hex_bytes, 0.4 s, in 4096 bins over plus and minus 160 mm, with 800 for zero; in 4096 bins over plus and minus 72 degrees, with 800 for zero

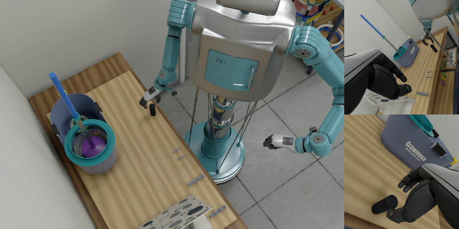R -136 1645 917, 0 100 0, -92 0 -39, 54, tips 15 12 124, 21 81 126, 4 81 125. L 388 1386 563, -32 94 9, 91 34 -23, 2, tips 15 -34 124, 16 -59 125, 6 -44 74. Base. Camera 1775, -1 89 46, 100 2 0

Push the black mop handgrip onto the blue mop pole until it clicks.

8017FE8FD800800800700800800800800800800800800800800800800800800800F9B800800800800800800800800800800800800
